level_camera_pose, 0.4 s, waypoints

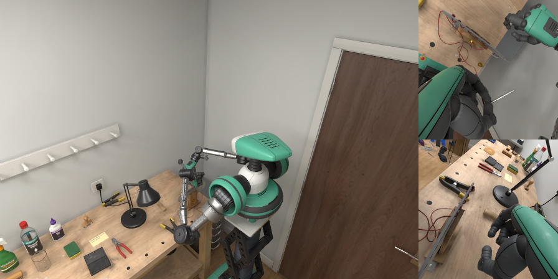R -95 1234 1454, 5 98 -19, -75 -9 -66, 6, tips 17 32 106, 18 63 108, 6 43 74, -10 40 66, -22 39 59. L 1 1077 1306, 75 23 62, 38 -92 -12, 0, tips 17 -39 106, 19 -52 108, 7 -45 63, -10 -43 56, -22 -42 51. Base. Camera 1406, 2 52 85, 100 -3 0
R476809613505598481425491434006t500500500i500500500m500500500r500500500l500500500 L500769576575523562538408488000t500500500i500500500m500500500r500500500l500500500 B500500500

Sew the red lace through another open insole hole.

R483812601506598482430491429006l501500499 L505808582553537576527407526000t502485492i504517485
